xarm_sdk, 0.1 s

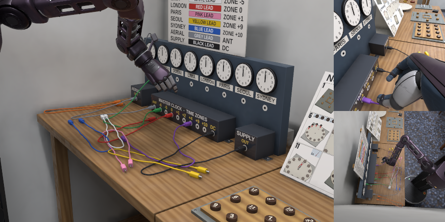R 255 -570 168, 48 -39 -79, -77 -61 -16, 16, tips 12 19 105, 13 60 105, 5 37 62, -8 34 55, -18 33 50. Base. Camera -995 -724 492, 94 13 -31, 13 -99 0
arm.set_servo_cartesian([254.6, -570.0, 167.8, -168.3, -36.2, -58.5])
arm.set_gripper_position(174)
arm.move_thumb(12.0, 19.3, 104.6)
arm.move_index(12.6, 60.0, 105.2)
arm.move_middle(4.9, 36.8, 62.0)
arm.move_ring(-8.3, 34.0, 54.9)
arm.move_little(-18.0, 32.7, 49.9)
base.move(0.0, 0.0, 0.0)

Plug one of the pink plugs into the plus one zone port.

arm.set_servo_cartesian([254.2, -569.5, 166.3, -168.2, -36.2, -58.6])
arm.set_gripper_position(167)
arm.move_thumb(12.1, 19.4, 104.6)
arm.move_index(12.7, 60.0, 105.4)
arm.move_middle(4.8, 36.4, 61.8)
arm.move_ring(-8.3, 34.0, 55.1)
arm.move_little(-17.7, 32.5, 49.3)
base.move(0.0, -0.1, 0.0)
